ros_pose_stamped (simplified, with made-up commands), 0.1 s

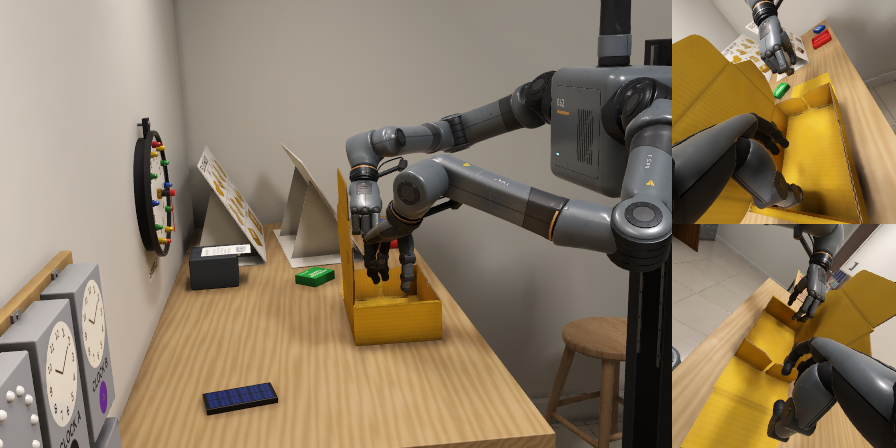R 541 -116 909, 0 0 -100, 23 97 0, 22, tips 17 18 109, 26 69 109, 6 44 75, -13 40 67. L 550 146 904, 0 0 -100, -44 90 0, 57, tips 16 -10 124, 27 -84 125, 6 -84 125, -13 -40 67. Base. Camera 812 1452 1331, -12 -97 -23, -99 13 -5
right_pose: {position: {x: 0.5405, y: -0.1163, z: 0.9090}, orientation: {x: 0.116, y: 0.993, z: 0.000, w: 0.000}}
right_gripper: {position: 0.0215}
right_thumb: {thumb_x: 0.0172, thumb_y: 0.0185, thumb_z: 0.1089}
right_index: {index_x: 0.0260, index_y: 0.0692, index_z: 0.1086}
right_middle: {middle_x: 0.0056, middle_y: 0.0437, middle_z: 0.0750}
right_ring: {ring_x: -0.0131, ring_y: 0.0400, ring_z: 0.0669}
left_pose: {position: {x: 0.5502, y: 0.1464, z: 0.9044}, orientation: {x: -0.225, y: 0.974, z: 0.001, w: 0.002}}
left_gripper: {position: 0.0568}
left_thumb: {thumb_x: 0.0164, thumb_y: -0.0104, thumb_z: 0.1239}
left_index: {index_x: 0.0269, index_y: -0.0836, index_z: 0.1246}
left_middle: {middle_x: 0.0056, middle_y: -0.0836, middle_z: 0.1246}
left_ring: {ring_x: -0.0131, ring_y: -0.0403, ring_z: 0.0666}
base: {forward: 0.0000, left: 0.0000, turn_left: 0.000}

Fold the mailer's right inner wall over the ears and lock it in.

right_pose: {position: {x: 0.5422, y: -0.1288, z: 0.8936}, orientation: {x: 0.122, y: 0.992, z: 0.018, w: 0.003}}
right_gripper: {position: 0.0189}
right_thumb: {thumb_x: 0.0172, thumb_y: 0.0207, thumb_z: 0.1068}
right_index: {index_x: 0.0260, index_y: 0.0677, index_z: 0.1085}
right_middle: {middle_x: 0.0056, middle_y: 0.0437, middle_z: 0.0741}
right_ring: {ring_x: -0.0131, ring_y: 0.0410, ring_z: 0.0670}
left_pose: {position: {x: 0.5503, y: 0.1456, z: 0.8599}, orientation: {x: -0.232, y: 0.973, z: 0.003, w: 0.000}}
left_gripper: {position: 0.0569}
left_thumb: {thumb_x: 0.0165, thumb_y: -0.0102, thumb_z: 0.1239}
left_index: {index_x: 0.0273, index_y: -0.0834, index_z: 0.1245}
left_middle: {middle_x: 0.0056, middle_y: -0.0833, middle_z: 0.1246}
left_ring: {ring_x: -0.0131, ring_y: -0.0405, ring_z: 0.0669}
